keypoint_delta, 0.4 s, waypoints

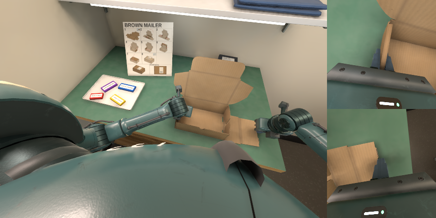R 448 550 283, 16 94 30, 96 -8 -26, 0. L 82 542 393, 14 83 54, 96 1 -27, 9. Base. Head 24 53. Camera 569, 0 80 60, 100 0 0

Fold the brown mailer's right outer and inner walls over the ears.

R489473504493500500493501501 L502506499495500503503500500 B500500500
